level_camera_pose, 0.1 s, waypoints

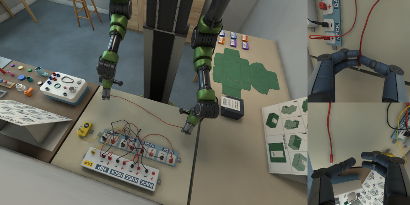R -243 731 477, -20 92 -33, 11 -32 -94, 11, tips 0 -15 129, 12 13 131, -12 13 131. L 213 732 279, -26 92 -29, 30 36 88, 0, tips 0 9 126, 12 -7 130, -12 -7 130. Base. Camera 810, 5 85 52, 100 -6 0
R439683369480592467511468406011t500500500i500500500m500500500 L553683320474592471530536588000t500500500i500500500m500500500 B500500500

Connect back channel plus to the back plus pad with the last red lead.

R435687376490599487486486402018t500497500i500503500m500504499 L553683320474592471531536588001t500485490i500516488m500515490
